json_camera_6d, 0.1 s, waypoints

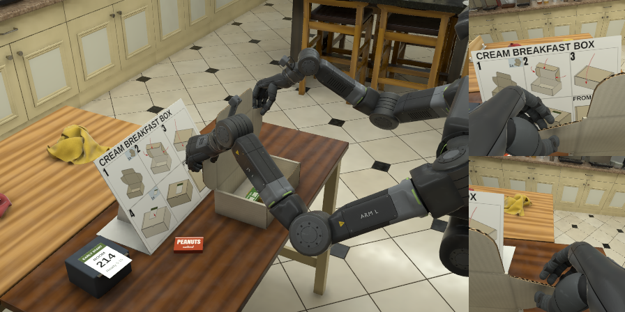R 81 -152 1659, -34 93 16, -72 -36 59, 18, tips 15 30 124, 21 63 125, 4 63 125, -12 58 122, -28 63 109. L -77 7 1406, 11 47 87, 98 11 -19, 17, tips 15 -30 124, 21 -62 125, 4 -60 125, -12 -60 122, -28 -61 109. Base. Camera 969, -1 -85 -53
{"right": {"position": [0.081, -0.152, 1.659], "rotation": [-0.602, -0.081, -0.794, -0.724, -0.363, 0.586], "gripper": 0.018, "thumb": [0.015, 0.030, 0.124], "index": [0.021, 0.063, 0.125], "middle": [0.004, 0.063, 0.125], "ring": [-0.012, 0.058, 0.122], "little": [-0.028, 0.063, 0.109]}, "left": {"position": [-0.077, 0.007, 1.406], "rotation": [0.180, -0.874, 0.452, 0.977, 0.105, -0.186], "gripper": 0.017, "thumb": [0.015, -0.030, 0.124], "index": [0.021, -0.062, 0.125], "middle": [0.004, -0.060, 0.125], "ring": [-0.012, -0.060, 0.122], "little": [-0.028, -0.061, 0.109]}, "base": [0.000, 0.000, 0.000]}

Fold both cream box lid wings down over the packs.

{"right": {"position": [0.079, -0.147, 1.660], "rotation": [-0.614, -0.089, -0.784, -0.711, -0.368, 0.599], "gripper": 0.009, "thumb": [0.015, 0.035, 0.124], "index": [0.021, 0.058, 0.125], "middle": [0.004, 0.058, 0.125], "ring": [-0.012, 0.057, 0.122], "little": [-0.028, 0.055, 0.109]}, "left": {"position": [-0.077, 0.010, 1.411], "rotation": [0.169, -0.875, 0.454, 0.980, 0.099, -0.174], "gripper": 0.007, "thumb": [0.015, -0.035, 0.124], "index": [0.021, -0.057, 0.125], "middle": [0.004, -0.054, 0.125], "ring": [-0.012, -0.054, 0.122], "little": [-0.028, -0.055, 0.109]}, "base": [0.000, 0.000, 0.000]}
